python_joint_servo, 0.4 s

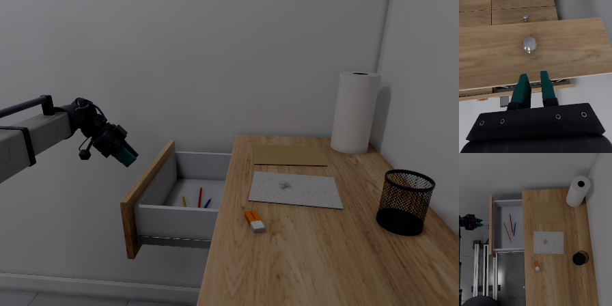R joints -49 135 135 -40 -84 83, 588 446 148, 56 -34 -76, 52 86 0, 20. Torso joints 509. Base. Camera 324 -421 511, 54 75 -37, 81 -58 1
arm.servo_j([-0.861, 0.135, 0.135, -0.705, -1.464, 1.445])
arm.gripper.move(0.020)
torso.move(0.509)
base.move(0.000, 0.000, 0.000)

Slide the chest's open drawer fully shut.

arm.servo_j([-0.862, 0.135, 0.135, -0.711, -1.464, 1.447])
arm.gripper.move(0.021)
torso.move(0.461)
